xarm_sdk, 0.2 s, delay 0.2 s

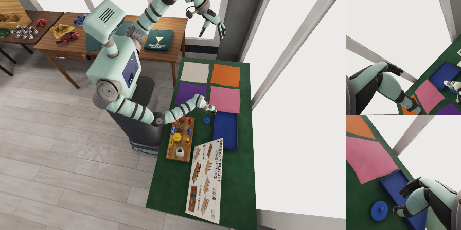R 586 -2 124, -1 -1 -100, 98 20 -1, 32, tips 13 17 105, 18 62 105, 4 62 105. L 509 94 660, 0 0 -100, -100 0 0, 81, tips 13 10 103, 18 -89 104, 3 -90 105. Base. Camera 515 -601 1129, -16 46 -87, 97 22 -6
right.set_servo_cartesian([586.0, -2.4, 123.6, -179.6, 0.2, 101.5])
right.set_gripper_position(342)
right.move_thumb(12.6, 16.8, 104.6)
right.move_index(17.7, 61.7, 105.4)
right.move_middle(3.7, 61.9, 105.5)
left.set_servo_cartesian([508.6, 93.6, 659.9, -179.9, -0.1, -90.0])
left.set_gripper_position(850)
left.move_thumb(12.7, 10.3, 103.3)
left.move_index(17.8, -89.1, 104.3)
left.move_middle(3.4, -89.5, 105.2)
base.move(0.0, 0.0, 0.0)

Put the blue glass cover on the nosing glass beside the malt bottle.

right.set_servo_cartesian([584.0, -2.7, 65.6, -179.9, 0.1, 101.5])
right.set_gripper_position(320)
right.move_thumb(12.5, 17.1, 104.6)
right.move_index(17.7, 60.7, 105.4)
right.move_middle(3.7, 60.7, 105.5)
left.set_servo_cartesian([508.1, 92.7, 660.2, -179.9, 0.0, -90.0])
base.move(0.1, 0.1, 0.0)
